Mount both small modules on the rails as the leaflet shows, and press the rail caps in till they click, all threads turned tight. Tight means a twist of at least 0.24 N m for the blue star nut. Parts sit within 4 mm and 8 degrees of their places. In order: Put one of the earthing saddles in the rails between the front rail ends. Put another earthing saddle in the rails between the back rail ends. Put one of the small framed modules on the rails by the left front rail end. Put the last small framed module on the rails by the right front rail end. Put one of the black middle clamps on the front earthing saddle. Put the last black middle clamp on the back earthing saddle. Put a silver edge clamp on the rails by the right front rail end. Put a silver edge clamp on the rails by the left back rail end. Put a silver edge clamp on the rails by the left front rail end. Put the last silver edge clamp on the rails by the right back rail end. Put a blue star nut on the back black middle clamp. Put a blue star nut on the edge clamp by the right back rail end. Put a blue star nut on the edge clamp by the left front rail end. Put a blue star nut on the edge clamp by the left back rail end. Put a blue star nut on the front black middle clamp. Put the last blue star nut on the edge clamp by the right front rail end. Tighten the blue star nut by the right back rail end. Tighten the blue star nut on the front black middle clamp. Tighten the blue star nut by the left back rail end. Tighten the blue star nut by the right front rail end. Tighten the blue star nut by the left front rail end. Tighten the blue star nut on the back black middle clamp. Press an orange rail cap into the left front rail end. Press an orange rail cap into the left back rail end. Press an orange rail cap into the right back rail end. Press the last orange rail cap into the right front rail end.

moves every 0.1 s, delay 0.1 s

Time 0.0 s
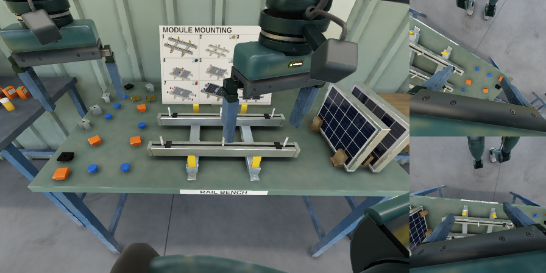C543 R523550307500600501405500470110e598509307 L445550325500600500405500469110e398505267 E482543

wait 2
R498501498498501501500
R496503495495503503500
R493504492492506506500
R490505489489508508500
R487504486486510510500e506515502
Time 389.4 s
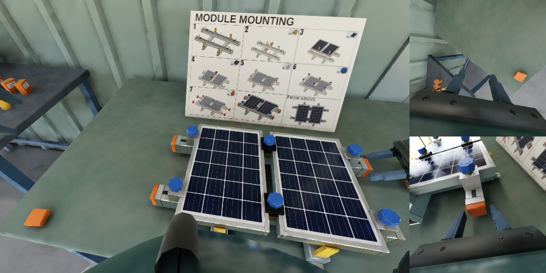C546 R616614330416553515517499599054e629559259 L403563324495585552506552415054e366538236 E494546

hold
hold
hold
R501500500
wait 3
R509492494
R517484488500500500506
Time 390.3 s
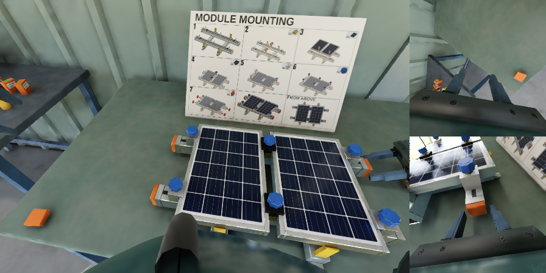C546 R616615330416553515517499599054e629560259 L403563324495585552506552415054e366538236 E494546

R513481486
R503484487
R497485487
R497485487
R496485487
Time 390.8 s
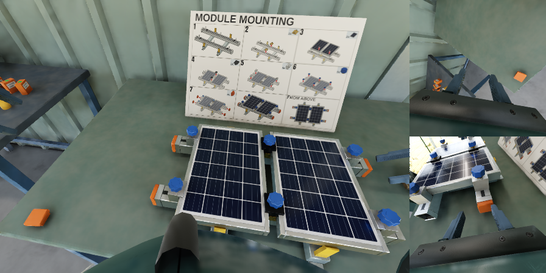C546 R620606323416553515517499599060e633549254 L403563324495585552506552415054e366538236 E494546

R496485487
R496487488e502476493
R496489489e502487488
R495489490500500501500e501491486
R494490489e501491487
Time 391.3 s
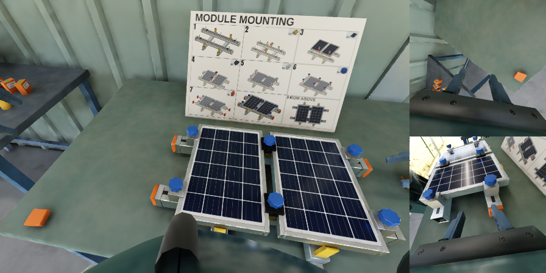C546 R618599317416553515516499599060e634536250 L403563324495585552506552415054e366538236 E494546

R494491489e500490487
R494490490e500491487
R494490490e500492488
R494490491e499491487
R494489489e499490487
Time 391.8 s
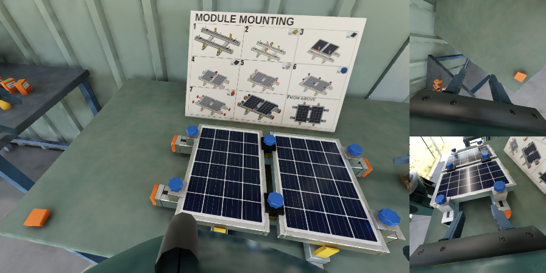C546 R615594312416553514516499599060e634531243 L403563324495585552506552415054e366538236 E494546

R494484486e498488482
R494484486e498490483
R496490491
hold
hold
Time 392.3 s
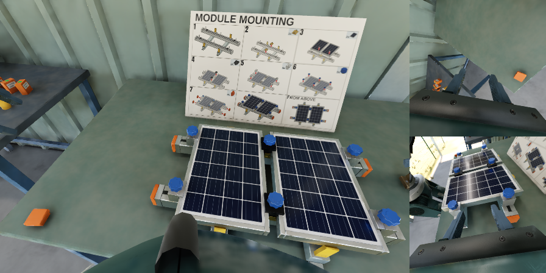C546 R612588306416553514516499599060e633526235 L403563324495585552506552415054e366538236 E494546

hold
B499501502
B493504511
R500500500 B483509525
B473514540
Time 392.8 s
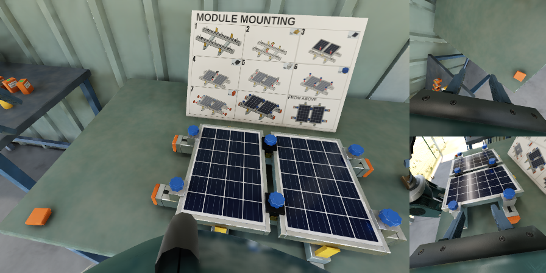C546 R612588306416553514516500599060e633526235 L403563324495585552506552415054e365538235 E494546

B464518553
B457521564
B452523572
B450525575
B449525576
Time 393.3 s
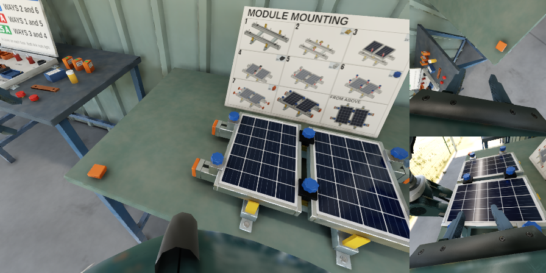C546 R612588306416553514516499599060e633526235 L403563324495585552506552415054e366538236 E494546

B451524573
B455521567
B462519558
B470515546
B480511532
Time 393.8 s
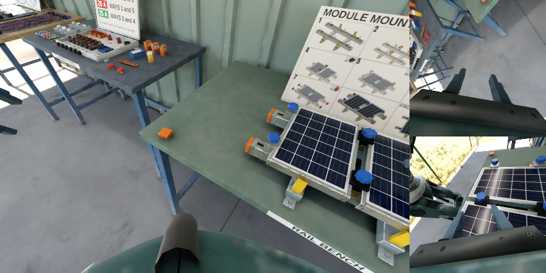C546 R612587306416553514516499599060e633526235 L403563324496585552506552415054e366538236 E494546

B490506516
hold
hold
hold
hold
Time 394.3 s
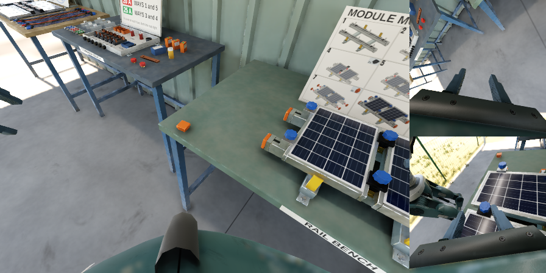C546 R612588306416553514516499599060e633526235 L403563324495585552506552415054e366538236 E494546

hold
hold
R498500501
R489501506
R476502513
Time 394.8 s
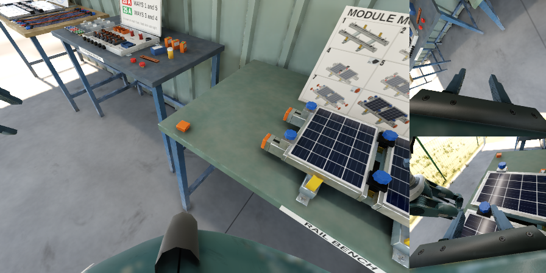C546 R611588306416553514516499599060e633526235 L403563324495585552506552415054e366538236 E494546

R462501521501499500500
R452499526503498499500
R446496528511494496500
R445495528519490493500
R445495528525485491500
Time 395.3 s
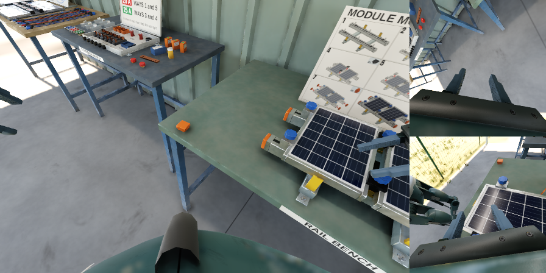C546 R589587318417554514510489599060e634529239 L403563324495585552506552415054e366538236 E494546

R446495528528483490500
R447497529530481490500
R449499528531480489500
R451500527531479488500
R453502526530479488500
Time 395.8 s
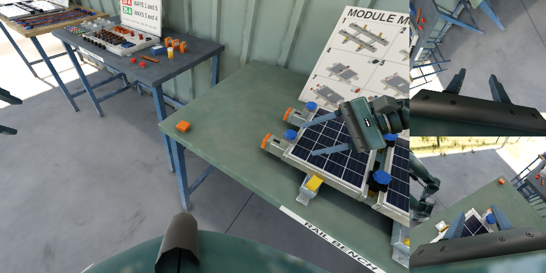C546 R561585332423561518473443577060e634540252 L403563324495585552506552415054e366538236 E494546

R455504526529478487500
R457505526529478487500
R458506527528477487500e479519543
R458508526528477487500
R458509526527476486500
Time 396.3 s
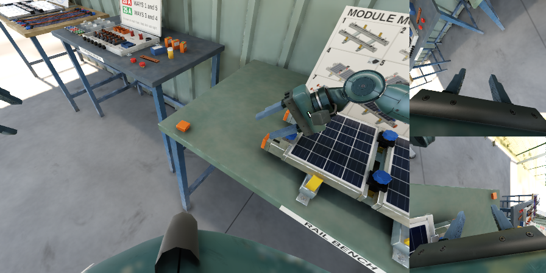C546 R537587346430567522436426522060e626553273 L403563324495585552506552415054e366538236 E494546

R458511526527476486500
R458512527526476485500
R457513528526475485500
R456514529525475485500
R455516531524475485500
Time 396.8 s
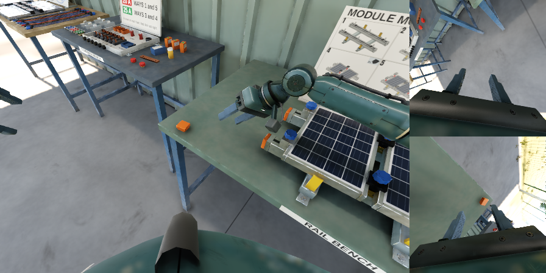C546 R515593360437573527424450459060e608560294 L403563324495585552506552415054e366538236 E494546

R453519532523475485500e451501532
R453520532522476485500
R454522531519479487500
R458522529515483489500
R468520522509489493500
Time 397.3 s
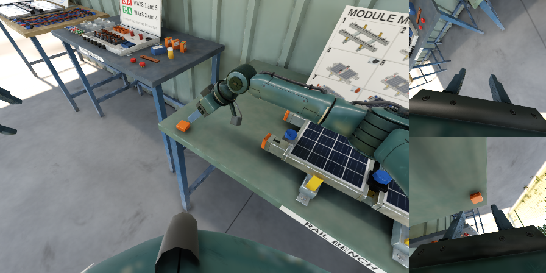C546 R490603376444577531443492418060e582562310 L403563324495585552506552415054e366538236 E494546

R479516515505495496500
R491510508
hold
hold
hold
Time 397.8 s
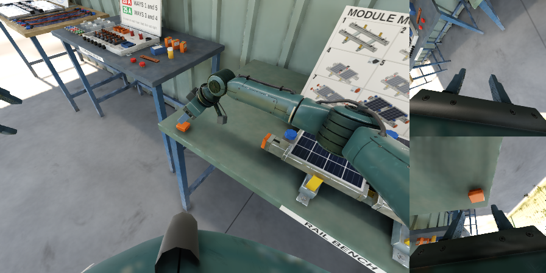C546 R482608381446578532449501414060e567563313 L403563324495585552506552415054e366538236 E494546

hold
hold
R500500501
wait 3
R497507502
R493514503500501500500
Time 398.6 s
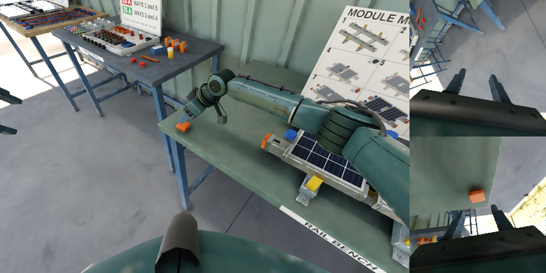C546 R482608382446578532449500414060e567563313 L403563324495585552506552415054e366538236 E494546

R490521503
R490522504500501501500
R493519504
R496515503
R497509502
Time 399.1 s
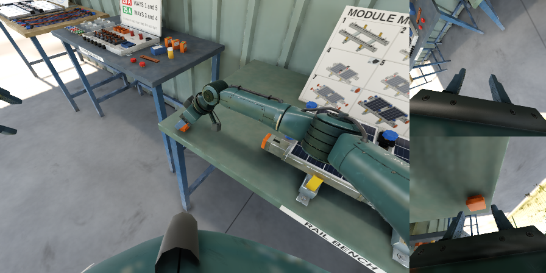C546 R478618383446578533447499415060e561568312 L403563324495585552506552415054e366538236 E494546

hold
R499501500
hold
hold
R500500500500500500460
R500500500500500500460
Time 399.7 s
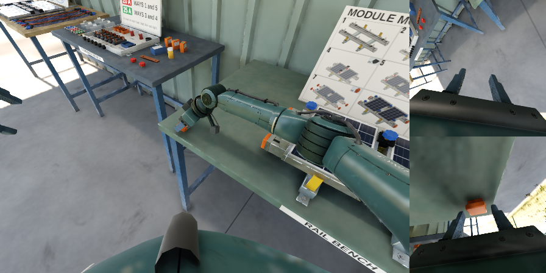C546 R477620384446577533447500415060e559569312 L403563324495585552506552415054e366538236 E494546

R500500500500500500460
R500500500500500500460
R500500500500500500460
hold
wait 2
R509492494
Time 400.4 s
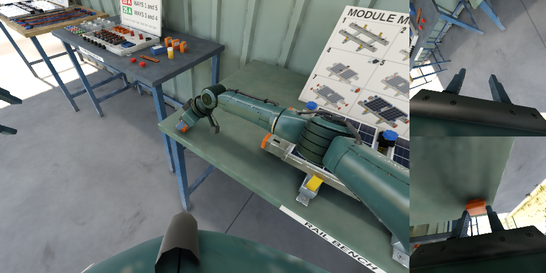C546 R477620384446577533447500415039e559569312 L403563324495585552506552415054e366538236 E494546

R519483487499501500500e533491500
R533475480498503501500
R542473473495506503500
R548474469488513508500
R549476467482520512500
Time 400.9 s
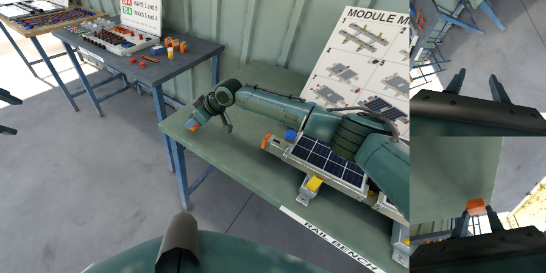C546 R489611376446577534444497418039e577565310 L403563324495585552506552415054e366538236 E494546

R549477468478525514500
R547479469476527515500
R545481472475528515500
R543483473474528515500e540490469
R541484475473528515500e537486469
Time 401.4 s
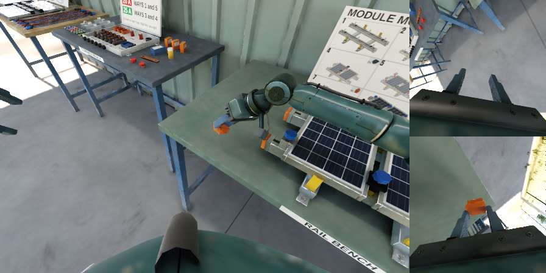C546 R514600360441575529422455456039e604563296 L403563324495585552506552415054e366538236 E494546

R540485476473527514500
R540486477473527514500
R540486478473527513500
R541487479472527513500
R541487480472526512500
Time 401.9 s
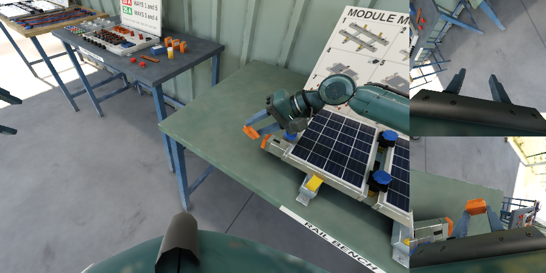C546 R536592348435572523432431523039e622556279 L403563324495585552506552415054e366538236 E494546

R542488480472525512500
R543489480471525511500
R546490482471525511500
R549491485470525510500
R553493488470524510500
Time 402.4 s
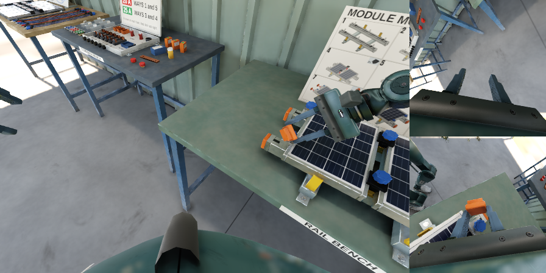C546 R558586338429568518470447580039e631545261 L403563324495585552506552415054e366538236 E494546

R556495491471523510500
R559495493473521509500
R557494493476518507500
R544493492484511504500
R529494492492505502500
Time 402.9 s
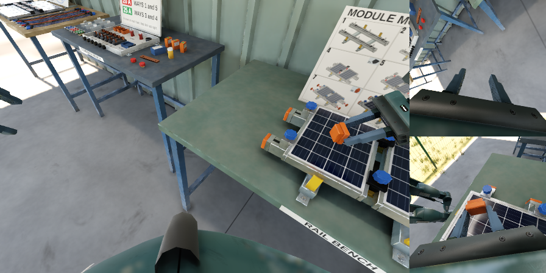C546 R588583333424563514512493599039e634538251 L403563324495585552506552415054e366538236 E494546

R515496495
hold
hold
hold
hold
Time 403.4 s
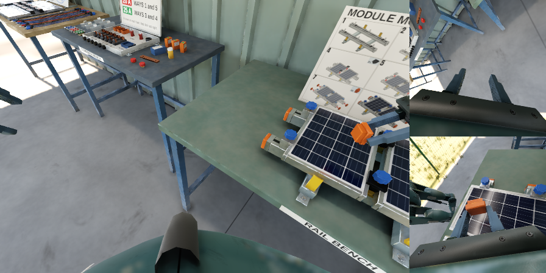C546 R596581331423563513516500599039e634537249 L403563324495585552506552415054e366538236 E494546

hold
R499500500
hold
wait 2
B500498496
B500495486
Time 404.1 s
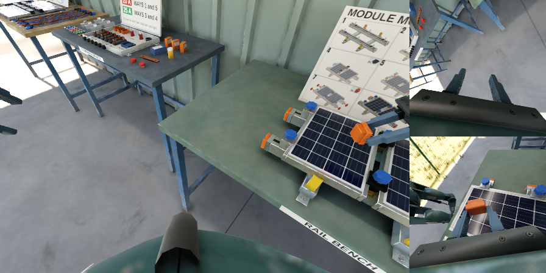C546 R596581331423563513516500599039e634537249 L403563324495585552506552415054e366538236 E494546

B499489472
B498484457
B498479444
B497476434
B497473428
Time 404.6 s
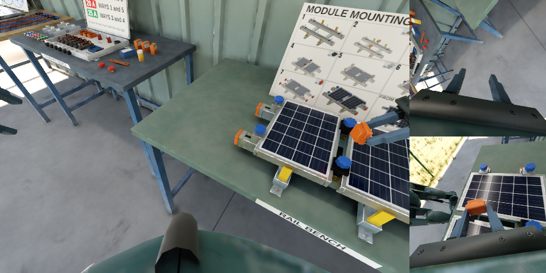C546 R596581331423563513516500599039e632537252 L403563324495585552506552415054e364538232 E494546

B496472425
B496472425
B496473429
B497476436
B498480446
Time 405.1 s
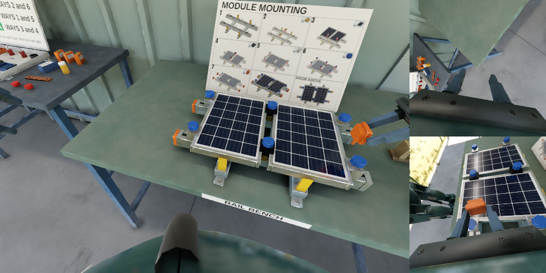C546 R596581331423563513516500599039e632537252 L403563324495585552506552415054e364538233 E494546

R499500500 B499485458
B499490473
B499495487
hold
hold
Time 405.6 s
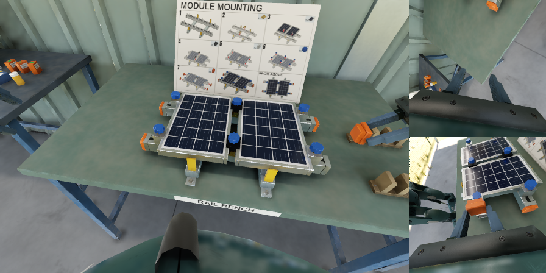C546 R595581331423563513516500599039e634537249 L403563324495585552506552415054e365538236 E494546

hold
hold
hold
R501512499
R503525499
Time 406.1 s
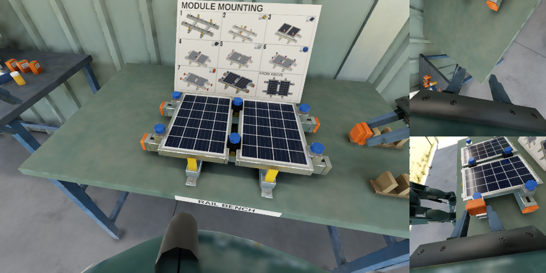C546 R596581331423563513516500599039e634537249 L403563324495585552506552415054e366538236 E494546

R506541498
R509549497500501500500
R507554497
R503551498
R498540499
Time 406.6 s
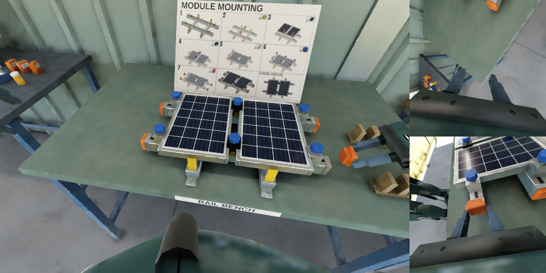C546 R599605330423563513517500599039e633541253 L403563324495585552506552415054e366538236 E494546

R494527500
R495513501
hold
hold
hold
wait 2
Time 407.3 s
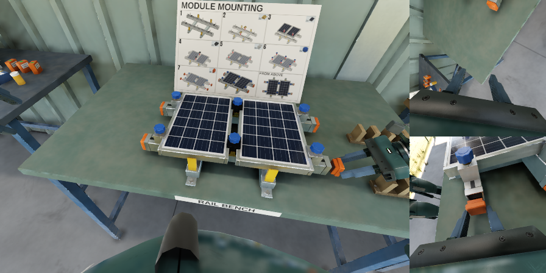C546 R597615330424563513517500599039e633546256 L403563324495585552506552415054e366538236 E494546

R499499499
hold
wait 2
R500500501
R498501502
R496501502
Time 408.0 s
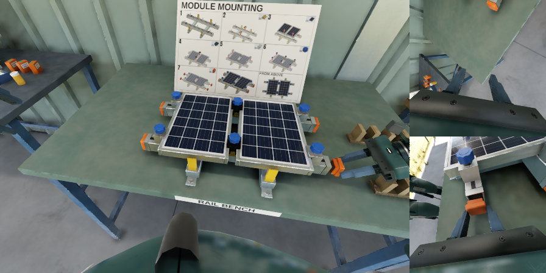C546 R597614330424563513517500599039e633546256 L403563324495585552506552415054e366538236 E494546

R495501502500501501500
R495500502
R495500502
R495500501
R494500501
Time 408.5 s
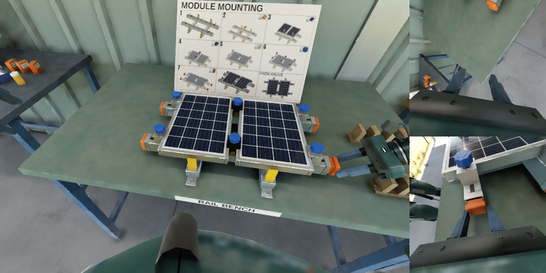C546 R594615331423562514518500598039e632546256 L403563324495585552506552415054e366538236 E494546

R494500501
R494500501
R494500502
R495500502
R493500502
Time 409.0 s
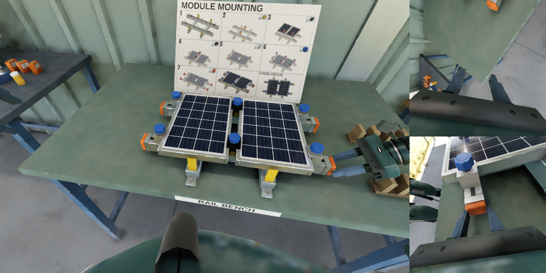C546 R592615332423563514518500598039e632547257 L403563324495585552506552415054e366538236 E494546

R491500502
R489500502
R487500503
R485500503
R484499504
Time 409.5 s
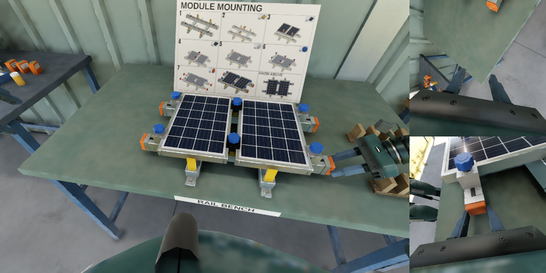C546 R591615332424563514518500598039e632547257 L403563324495585552506552415054e365538236 E494546

R499499501500500500500
R499499501500500501500
hold
hold
hold
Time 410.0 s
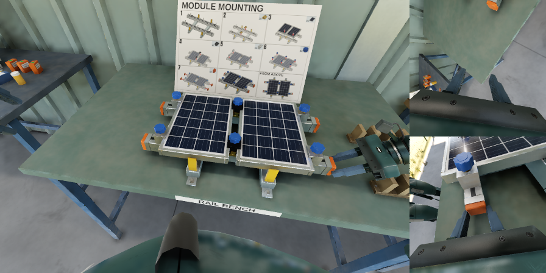C546 R591615332424564514518500598039e632547256 L403563324495585552506552415054e365538236 E494546

hold
R499499501
R501499501
hold
hold
hold
R500500500500500500500
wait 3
R501500500500500500515
R502499500500500501500
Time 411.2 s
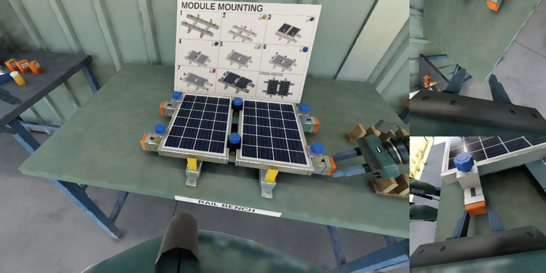C546 R591615331424564514518500598039e632546256 L403563324495585552506552415054e366538236 E494546

R502499500
R501500500500500501500
R500500500
hold
hold
R510494498
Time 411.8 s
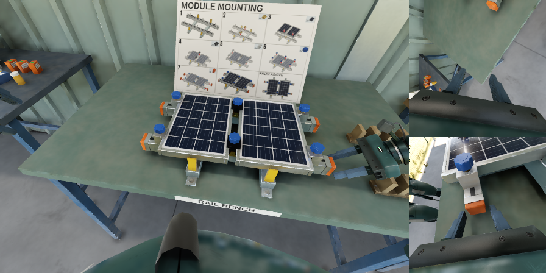C546 R592615332423563514518500598054e632547256 L403563324495585552506552415054e366538236 E494546

R521487496
R531474495
R533463495
R532456495
R526456495
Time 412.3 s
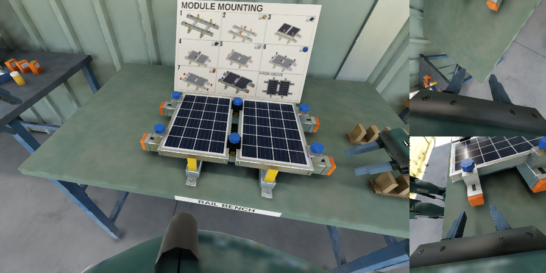C546 R603605330423563514518500598054e633542253 L403563324495585552506552415054e366538236 E494546

R519464496
R514475498
R508488499
hold
hold
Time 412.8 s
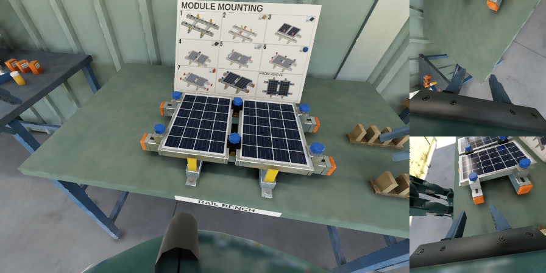C546 R613589328423563514518500598054e634538250 L403563324495585552506552415054e366538236 E494546

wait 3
R499501500
hold
R500501500
hold
hold
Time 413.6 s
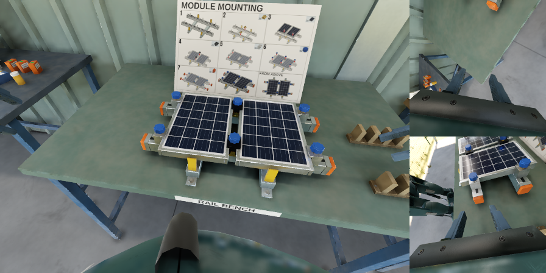C546 R613589328423563514518500598054e634538250 L403563324495585552506552415054e366538236 E494546

hold
hold
hold
hold
hold
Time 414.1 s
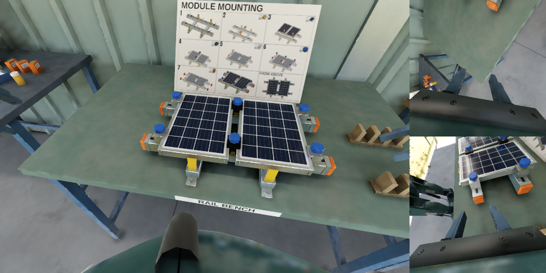C546 R613589328423563514518500598054e634538250 L403563324495585552506552415054e366538236 E494546

done
